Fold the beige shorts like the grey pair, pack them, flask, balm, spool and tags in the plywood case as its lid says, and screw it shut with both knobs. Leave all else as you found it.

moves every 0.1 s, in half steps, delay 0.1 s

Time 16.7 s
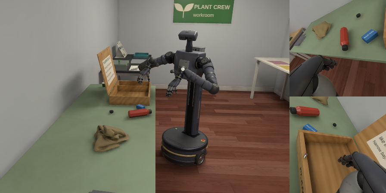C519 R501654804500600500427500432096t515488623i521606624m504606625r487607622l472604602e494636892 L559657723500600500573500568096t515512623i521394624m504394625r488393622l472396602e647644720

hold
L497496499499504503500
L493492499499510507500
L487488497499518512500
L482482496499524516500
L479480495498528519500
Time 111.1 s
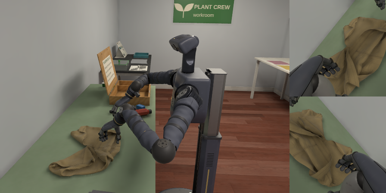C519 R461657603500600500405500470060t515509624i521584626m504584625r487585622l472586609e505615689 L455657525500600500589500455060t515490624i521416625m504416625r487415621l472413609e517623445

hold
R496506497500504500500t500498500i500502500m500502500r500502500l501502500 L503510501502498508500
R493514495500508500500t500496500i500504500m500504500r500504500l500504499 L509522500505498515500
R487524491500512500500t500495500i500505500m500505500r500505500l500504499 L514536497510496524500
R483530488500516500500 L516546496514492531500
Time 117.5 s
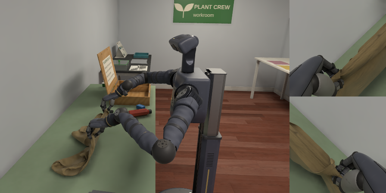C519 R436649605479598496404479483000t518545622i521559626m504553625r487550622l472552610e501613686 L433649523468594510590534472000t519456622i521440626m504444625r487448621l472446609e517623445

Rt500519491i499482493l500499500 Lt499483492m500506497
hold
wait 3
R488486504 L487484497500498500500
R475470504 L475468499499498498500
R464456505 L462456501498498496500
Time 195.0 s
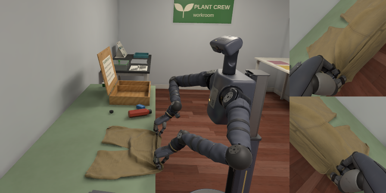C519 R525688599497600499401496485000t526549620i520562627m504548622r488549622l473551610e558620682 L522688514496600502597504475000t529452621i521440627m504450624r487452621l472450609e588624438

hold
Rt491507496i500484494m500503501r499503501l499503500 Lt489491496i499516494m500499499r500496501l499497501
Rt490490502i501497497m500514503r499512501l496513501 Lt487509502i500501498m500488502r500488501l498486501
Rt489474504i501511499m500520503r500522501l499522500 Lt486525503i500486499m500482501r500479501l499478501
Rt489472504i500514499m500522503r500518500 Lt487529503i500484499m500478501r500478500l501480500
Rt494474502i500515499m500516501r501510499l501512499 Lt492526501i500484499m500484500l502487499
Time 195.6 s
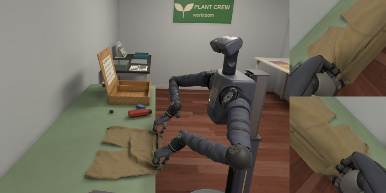C519 R525688600497600499401497486016t518533623i521566626m504563625r487565623l470567610e559620683 L522688513497600501597504475016t518466623i521434626m504437625r487437622l470434611e588623438

Rt498488500i500507499r500508499l502507499 Lt497512500i500494499r500491499l502493499
Rt500497500i500501500 Lt500503500m500497500l501495499
Rt501502500l501503500 Lt501498500
Li500501500
R500500500
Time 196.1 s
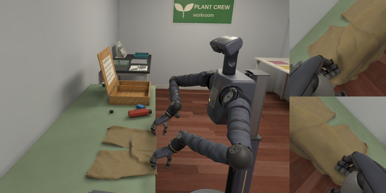C519 R525688600497600499401497486043t515518624i521575625m504576625r487576622l473578609e559620683 L522688512497600501597503475043t515482624i521424625m504424625r487425621l473423609e588624438

hold
hold
hold
hold
hold
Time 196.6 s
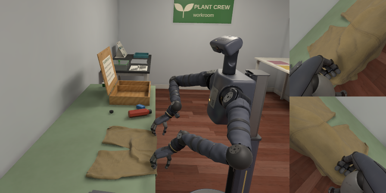C519 R525688600497600499401497486042t515518624i521575625m504576625r487576622l472578609e559620683 L522688512497600501597503475042t515482624i521425625m504425625r487424621l473422609e588624438

R501502502
hold
hold
hold
hold
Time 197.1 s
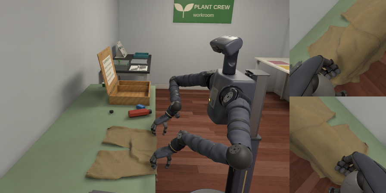C519 R525688601497600499401497486042t515518624i521575625m504576625r487576622l472578609e559620683 L522688513497600501597503475042t515482624i521425625m504425625r487424621l473422609e588624438

hold
R497476504t500499500i500501500r500501500l500501500 L498478496t500501500i500499500m500499500r500499500l500499500
R495452507501498497500t500498500i500503500m500502500r500502500l500502500 L492454493501502497500t500502500i500498500m500498500r500497500l500497500
R488436511502496495500 L486436489500504496500
R481430512502494495500t500497500m500503500r500503500l500502500 L481428489497506495500t500503500i500498500m500498500r500497500e489462492
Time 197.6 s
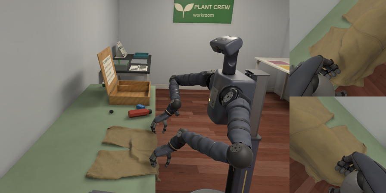C519 R525682602498600500401498485044t515517624i521577625m504576625r487577622l472579609e559615685 L521682512498600501597502474044t515483624i521424625m504423625r487423621l472421609e588619436

R473424514500490496500i500501500l500502500 L472424489497508495500i500498500l500499500
R465422515500486496500t500498500i500502500m500502500l500502500e511438521 L465422488500512496500i500498500m500498500r500498500l500498500
R457422517501484497500 L459424489500512496500
R454424516501484497500t500498500i500502500m500502500r500502500l500502500 L454424489498512496500t500502500i500498500m500498500l500498500
R456424515501484497500 L453424492499512498500
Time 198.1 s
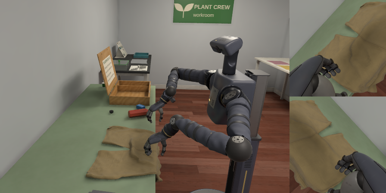C519 R516661606502600500403502474050t515515624i521579625m504579625r487579622l472582609e562600690 L512661509502600499594498466049t515485624i521421625m504421625r487420621l472418609e583613437

R457424517501486497500 L456422493499512498500
R462422517503488496500 L460420491498512496500
R467420514502488495500e501458497 L464420491497510495500
R471420513502490495500 L470424493497510495500
R474426511502492495500 L474426493498510496500
